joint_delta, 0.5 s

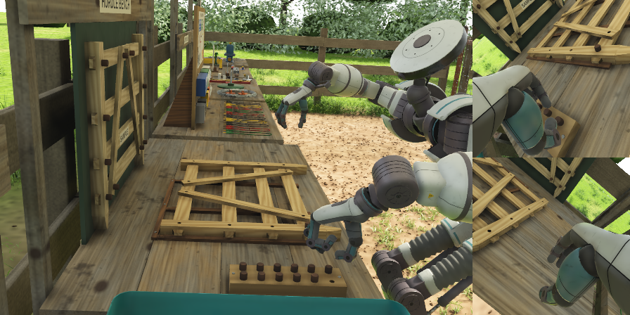R joints 144 100 -90 135 84 -71 27, 528 -424 159, -1 0 -100, 98 17 -1, 52, tips 21 22 153, 30 94 155, 5 94 155. L joints 122 101 -85 107 111 -56 -34, 575 595 73, 2 -1 -100, -83 55 -3, 11, tips 24 -36 133, 26 -81 135, 9 -54 93. Torso joints 277. Base. Camera 834 1540 588, -3 -96 -29, -100 2 5

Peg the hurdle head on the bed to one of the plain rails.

R500500500500500500500499t500500500i500500500m500500500 L482499483500501532486501t500500500i500500500m500500500 B500500500
